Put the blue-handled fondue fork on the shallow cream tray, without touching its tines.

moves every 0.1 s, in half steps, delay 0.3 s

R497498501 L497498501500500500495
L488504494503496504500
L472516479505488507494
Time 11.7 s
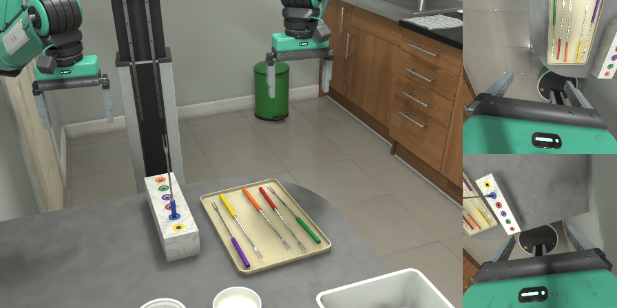C530 R423601466500600500401500484110e362580527 L536600494499600500401499485110e577549577

L457528465508482511500
L446536457511476514495
L440538454513474518500
L441538452513472518494
R498498504 L444536456512472517500
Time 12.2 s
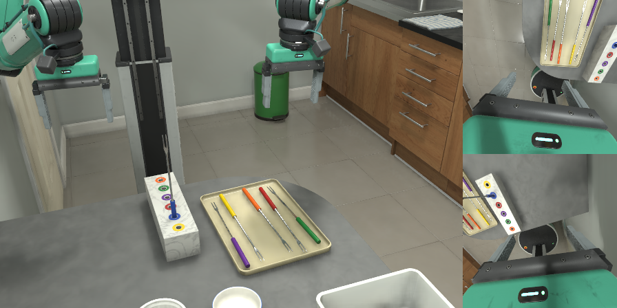C530 R423600466500600500401500484110e362580527 L529605488492600505404494474094e572554571

L446534460512474517495
L449532463512474517500
L449532463512472517494
L452530462512472517500
L453528465512472517495
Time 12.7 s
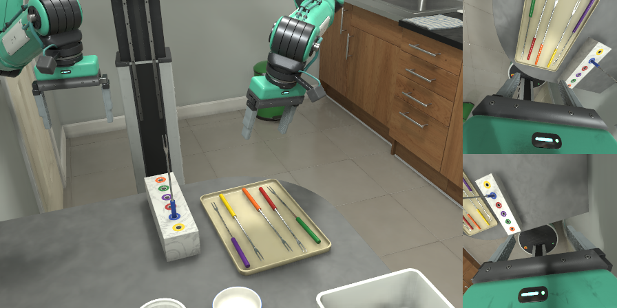C530 R423600466500600500401500484110e362580527 L514616475473595513416483448083e556564558

L455528469512472517500
L456526471512472517494
L458524472513472518500
L459522475513472518495
L462522478512472517500
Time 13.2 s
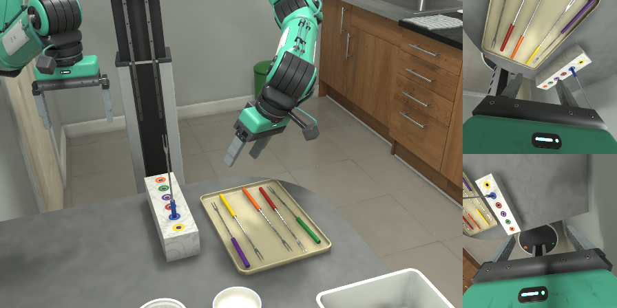C530 R423601466500600500401500484110e362580527 L501625464453587515437478426066e542569548

L463522479512474517494
L465518480512474517500
L469516482512472517495
L470516485512472517500
L471516487512472517500
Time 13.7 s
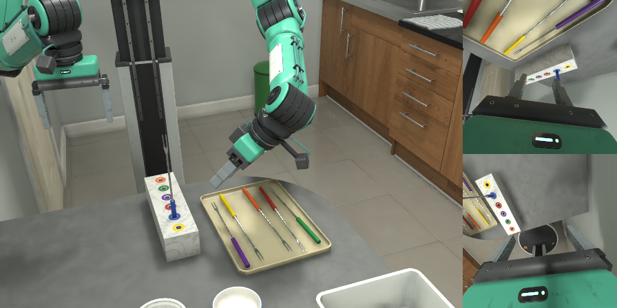C530 R423600466500600500401500484110e362580527 L491631457435575511463480409055e531571543

L472512488513472518500
L473510491513472518500
L475510492512472517500
L478510495512472517500
L482506495511476514500
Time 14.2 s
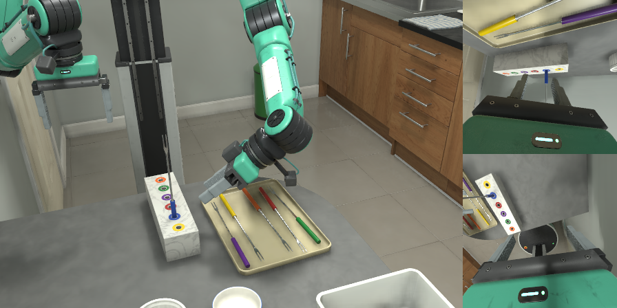C530 R423600466500600500401500484110e362580527 L483636452421562500491489401050e523573541

L485504499509480513500
L491500500506486510500
hold
L499498502
hold
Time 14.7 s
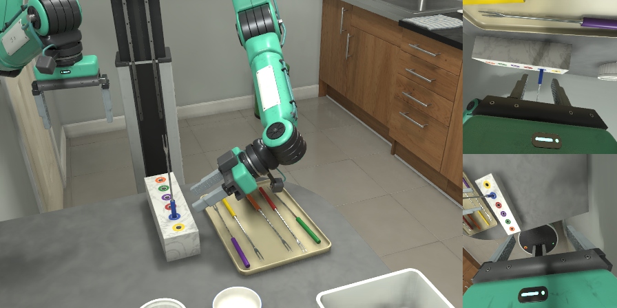C530 R423601466500600500401500484110e362580527 L478638450415550487515500401050e517576543

hold
hold
L498496504
L499494506
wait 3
L484502496
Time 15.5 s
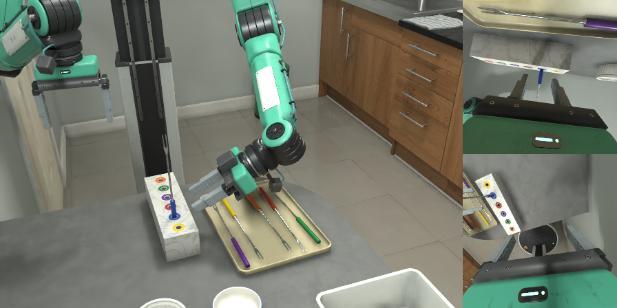C530 R423601466500600500401500484110e362580527 L478638450414550486516500401050e517577544

L466506492498500499490
L457506492
L457508492500500500482
L468506493
L479502496
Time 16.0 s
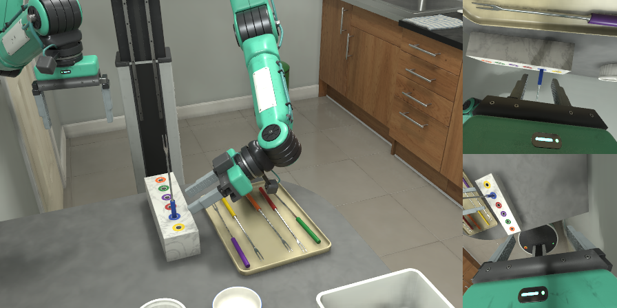C530 R423600466500600500401500484110e362580527 L475639449414550486516500401042e515576543

L491500500
hold
hold
L501498503501500498476
hold
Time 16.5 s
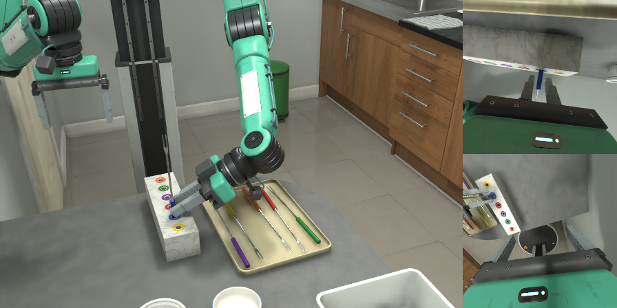C530 R423601466500600500401500484110e362580527 L467641447414550486516500401024e510575540

hold
hold
hold
hold
L499484502
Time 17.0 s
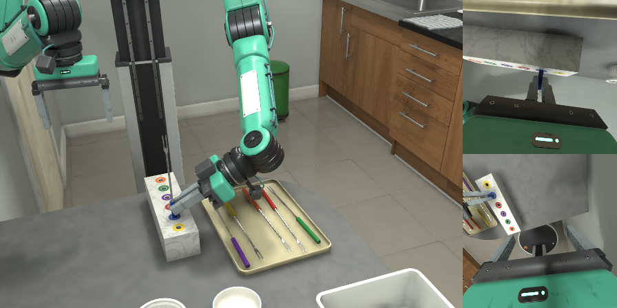C530 R423601466500600500401500484110e362580527 L467641447415551486516500401008e511575540

L499468502
L499450502e518506513
L502440501
L502444501
L499454502
L499474502497500501500
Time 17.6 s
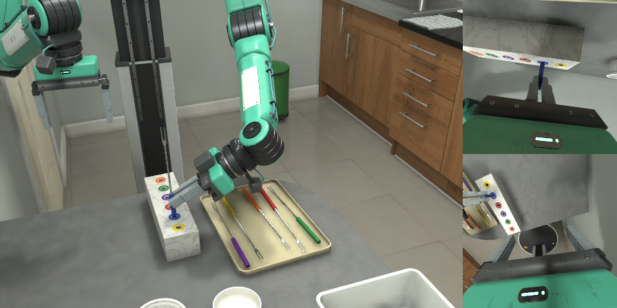C530 R423601466500600501401500484110e362580527 L467635447415551486516500401008e513577543

L499490502
hold
hold
L505498503496506494500
L513496502492510485500
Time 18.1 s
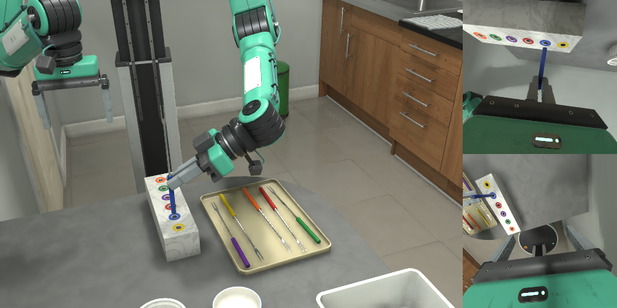C530 R423601466500600501401500484110e362580527 L467625447415550486516500401008e515578546

L520494501488514478500
L524494501486518475500
L529496501484520474500
L530498502484520474500
L533500501485518472500
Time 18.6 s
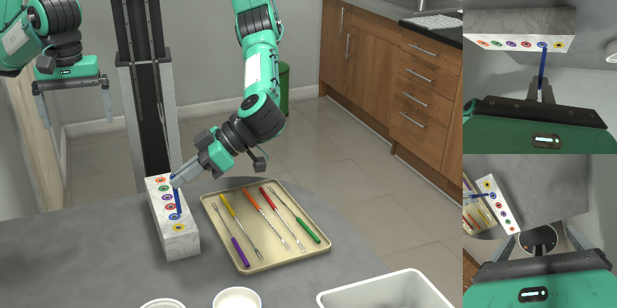C530 R423600466500600500401500484110e362580527 L470625447419558489509493401008e518577545

L534500499485518472500
L535502502485520472500
L535504502485520472500
L536506500484518474500
L536506500484518474500
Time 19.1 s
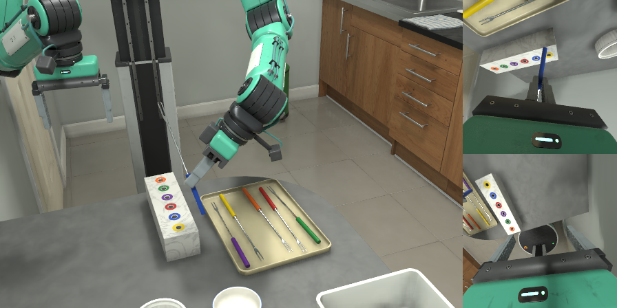C530 R423601466500600500401500484110e362580527 L478625447435576492487479403008e525574543

L538508501485520472500
L538510501485520472500
L536512500485518472500
L536512500484518474500
L536514500484520474500
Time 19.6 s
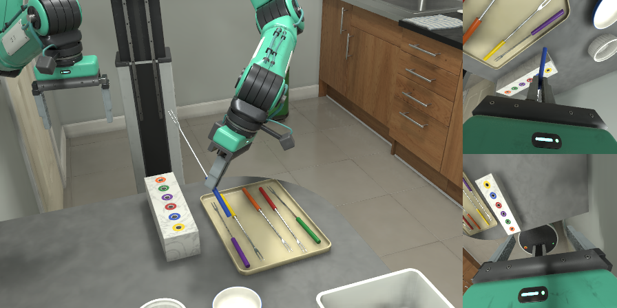C530 R423600466500600500401500484110e362580527 L488628447456589490462472412008e531571543

L536516500485518472500
L533518501485518472500
L530520502485520472500
L530520502485520472500
L529520501484518474500
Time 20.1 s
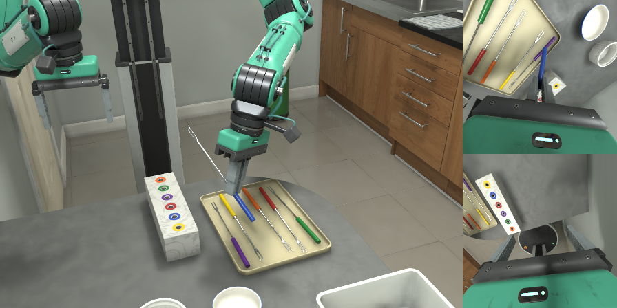C530 R423600466500600500401500484110e362580527 L499632446478596483440472425008e536570545

L527522500484518474500
L524522501485518472500e511496505
L520524501485520472500
L518524500484520474500
L515526501484518474500
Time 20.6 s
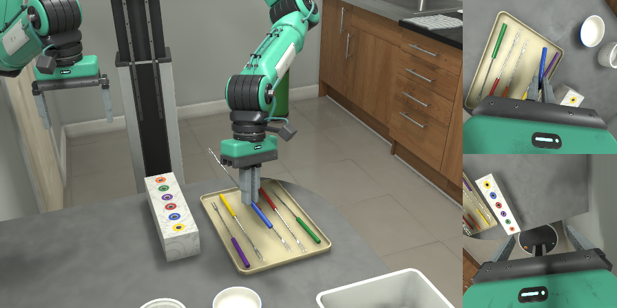C530 R423600466500600500401500484110e362580527 L507639446499596470421481442008e540570548

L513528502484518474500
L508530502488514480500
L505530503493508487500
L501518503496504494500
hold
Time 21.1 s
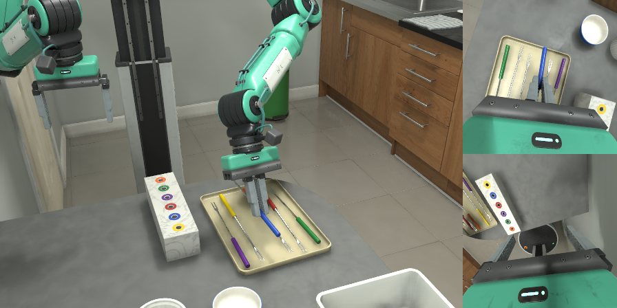C530 R423600466500600500401500484110e362580527 L512647446516588455409496459008e541571551

hold
hold
L502500501509500505500
L502506501517500506500
L500510500521500508500
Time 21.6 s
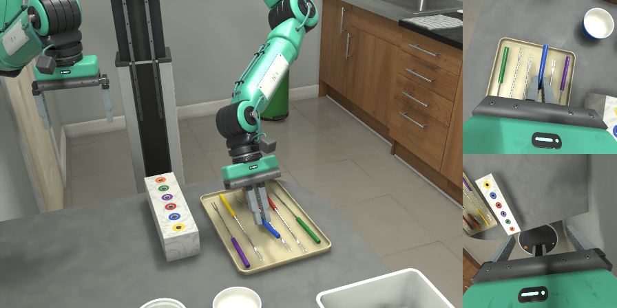C530 R423601466500600500401500484110e362580527 L513651446519585452407500463008e539572551

L499516502521500508500
L501522503513500505500
L498528504
L499520502
L499510502
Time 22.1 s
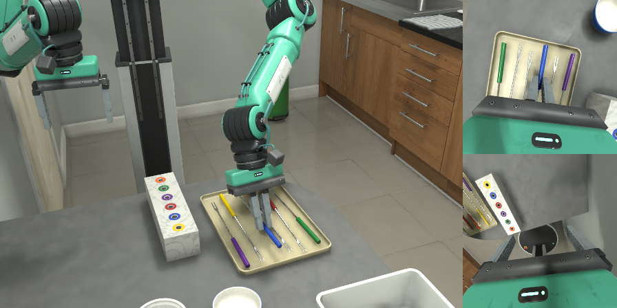C530 R423601466500600501401500484110e362580527 L513655445513593465407500463008e537570546

hold
L499500502
hold
hold
L499496502500500500512
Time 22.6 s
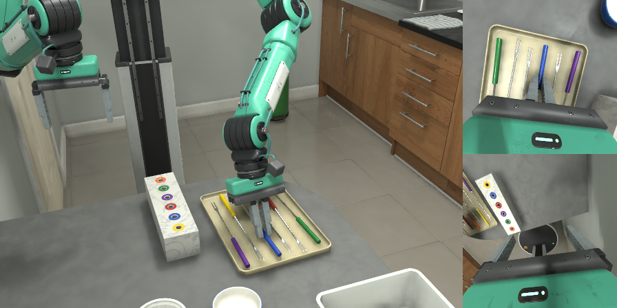C530 R423600466500600500401500484110e362580527 L513659446513593466407500463008e534571545

hold
hold
hold
L499494502
L499478502
L499454502
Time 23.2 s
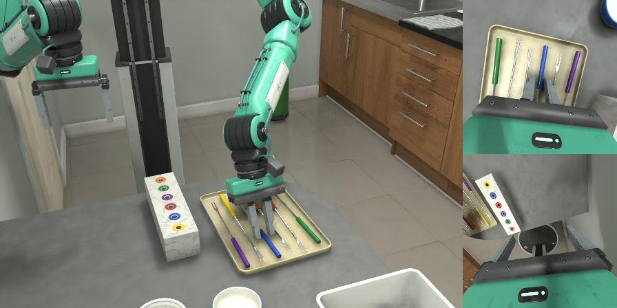C530 R423601466500600500401500484110e362580527 L513659445513593466407500463020e534571544

L499426502e537482503
L501408503500500500540e542476501
L499410502e534478499
L499426502500500500500
L499458502
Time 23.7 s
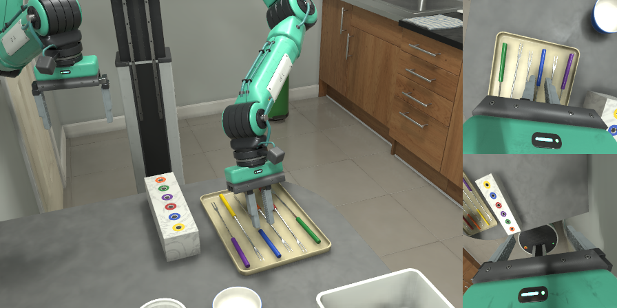C530 R423601466500600501401500484110e362580527 L513650446513593466407500463020e539569546

hold
hold
hold
L497496501
hold
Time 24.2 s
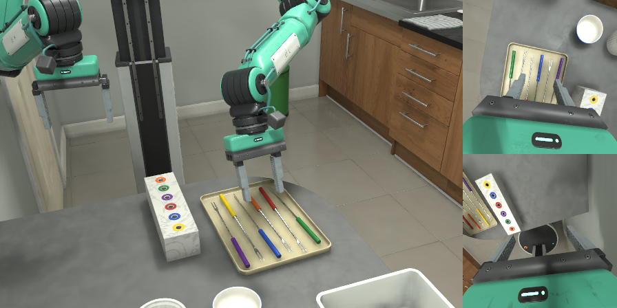C530 R423601466500600501401500484110e362580527 L513634446513593466407500464060e546565546

hold
hold
hold
hold
hold
hold
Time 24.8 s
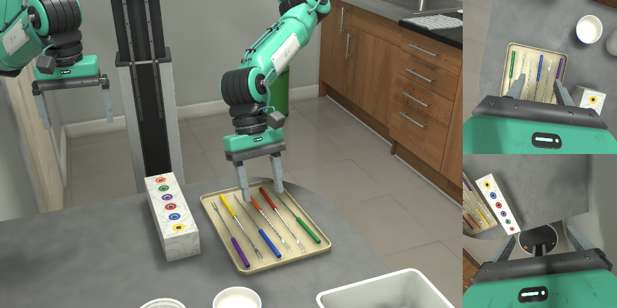C530 R423600466500600500401500484110e362580527 L513634446513593466407500464060e546565546

hold
hold
hold
hold
hold
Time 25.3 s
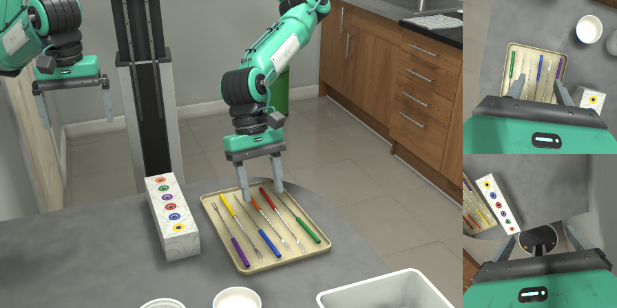C530 R423600466500600500401500484110e362580527 L513634446513593466407500464060e546565546

done
